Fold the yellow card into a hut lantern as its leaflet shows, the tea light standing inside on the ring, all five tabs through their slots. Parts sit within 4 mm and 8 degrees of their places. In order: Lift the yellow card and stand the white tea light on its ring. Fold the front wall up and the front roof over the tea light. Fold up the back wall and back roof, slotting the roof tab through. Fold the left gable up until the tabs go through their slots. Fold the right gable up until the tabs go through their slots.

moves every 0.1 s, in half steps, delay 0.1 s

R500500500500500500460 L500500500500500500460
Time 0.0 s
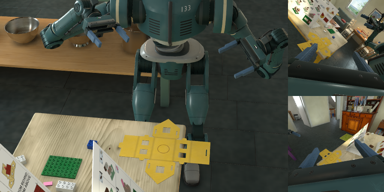C538 R463706587555523420422480440110e388743664 L564731587409529471462464585110e622777646

R496512489503502501460 L492508494504496494460
R490530472506506500460 L478518485511492488460
R486548460511510500466 L465528474516488480460
R485560457513510502500 L460534463519486476464
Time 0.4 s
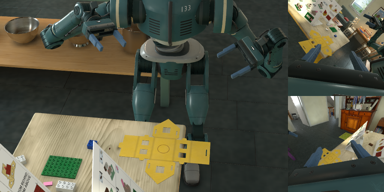C538 R462711582552527419420482443080e388744664 L560735584413538469454462580081e625773643

R484566455515512501500 L452536460520484474500e519458447
R486568454515512501500 L446536462520482474500e507460436
R483568453515512501500 L440538472520482474500e494464428
R483568453515512501500 L436538482520482474500e477470423
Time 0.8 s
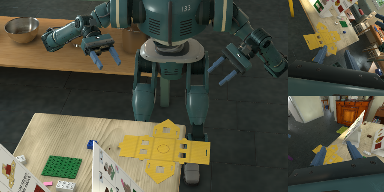C538 R458725572545536418416487448064e390747662 L548743576426559467438461568054e627765631

R483568451515514501500 L432540492522484473500e458478417
R483568451515514501500 L431542503522484473500e444484420
R483570451515514501500 L436544516522482473500e439490428
R483568453516512503500 L442544529520482474500e441488440
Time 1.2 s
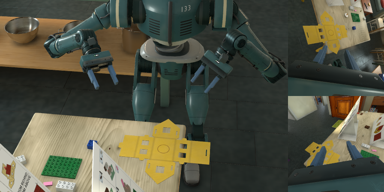C538 R455740562537545419411492455064e393753657 L534752577444577470423465554054e616761614

R483568453516512503500 L445542525521484476500e448474442
R483566451515512501500 L444542511523486475500e450458437
R485568450515512501500 L444540496522486473500e446450436
R485568450515512501500 L442538493522484473500e436446440
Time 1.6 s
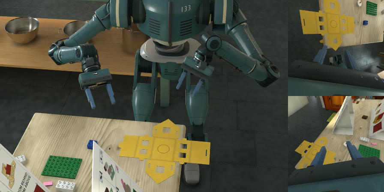C538 R452754552530555422408495462064e398758651 L522761580463590477412474540054e605754602

R483568453515514501500 L442540493521484476500e435450448
R483570451515514501500 L442544493521486476500e434452455
R485566450513512502500 L449550493520486478500e439458466
R485566452513512502500 L455558492516488480500e445470477
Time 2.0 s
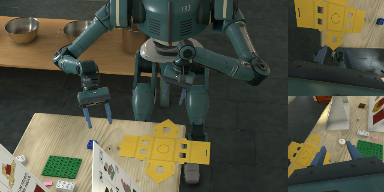C538 R448769541522563426405498470064e404761644 L511770578483598488404487527054e591744592

R489568455515512501500 L460568495515490482500e445494488
R492568458515512501500 L465572495514490485500
R497564461513512502500 L467572497512490487500
R501558466511510500500 L471564495511492488500
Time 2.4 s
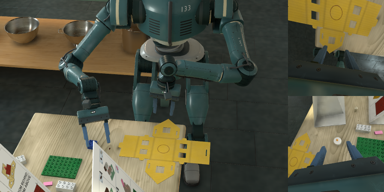C538 R446783532515571431402500478064e411764637 L503785577496600497402497518054e579745591

R502540476507508502500 L480546497507496491500
R501518491504504501500 L491520499
hold
hold
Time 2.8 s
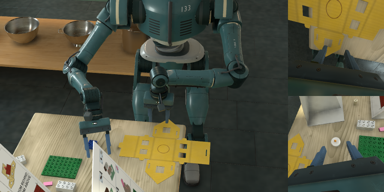C538 R446788529513574434402500482064e414765634 L501791577500600500401500516054e574746591

R501502497 L500502500
R504518488 L497520499
R509534476500500500492 L496538499
R510544469 L494548500
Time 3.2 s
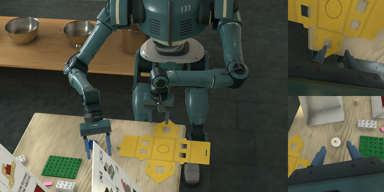C538 R447792527513574434402500482063e416766632 L500795576500600500401500516054e574748592

R510544467 L495546498
R509536471 L497536499
R507526478 L500524500
R502512489498502501500 L500512500
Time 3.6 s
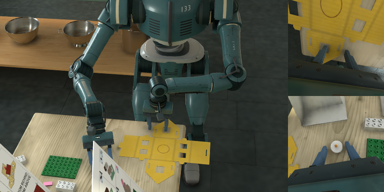C538 R449800520513574434402500482056e422766629 L500802576500600500401500517054e574751593

R499504496
hold
R500500500500500500477 L500502500500500500474
R500500500
